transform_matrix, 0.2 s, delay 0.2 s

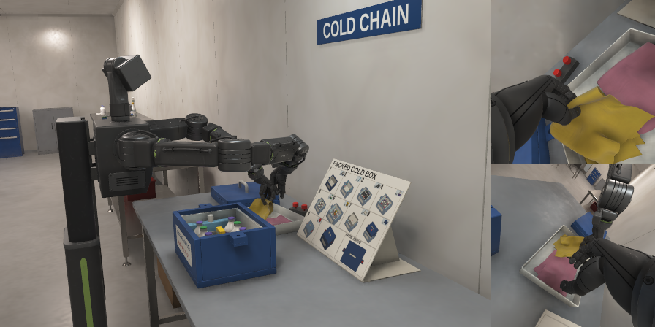R 558 -156 152, 0 1 -100, -11 99 1, 34, tips 13 16 104, 17 63 105, 4 63 105, -10 63 103, -23 65 92. L 584 32 68, -17 -2 -98, -98 -11 17, 1, tips 13 -36 102, 18 -49 104, 4 -49 104, -10 -46 103, -23 -47 91. Base. Camera -74 -1621 563, 33 93 -18, 94 -34 -4
right matrix: -0.994 -0.110 -0.004 0.558 -0.110 0.994 0.007 -0.156 0.003 0.007 -1.000 0.152; gripper: 0.034; thumb: 0.013 0.016 0.104; index: 0.017 0.063 0.105; middle: 0.004 0.063 0.105; ring: -0.010 0.063 0.103; little: -0.023 0.065 0.092
left matrix: 0.107 -0.979 -0.172 0.584 -0.994 -0.106 -0.019 0.032 0.001 0.173 -0.985 0.068; gripper: 0.001; thumb: 0.013 -0.036 0.102; index: 0.018 -0.049 0.104; middle: 0.004 -0.049 0.104; ring: -0.010 -0.046 0.103; little: -0.023 -0.047 0.091
base: 0.000 0.000 0.000

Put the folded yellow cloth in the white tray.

right matrix: -0.994 -0.110 -0.004 0.558 -0.110 0.994 0.005 -0.156 0.003 0.006 -1.000 0.152; middle: 0.004 0.062 0.105; ring: -0.010 0.063 0.102
left matrix: 0.098 -0.977 -0.189 0.587 -0.995 -0.095 -0.024 0.033 0.005 0.191 -0.982 0.063; gripper: 0.000; thumb: 0.014 -0.043 0.099; index: 0.018 -0.044 0.102; middle: 0.004 -0.047 0.104; ring: -0.010 -0.046 0.102; little: -0.023 -0.048 0.091
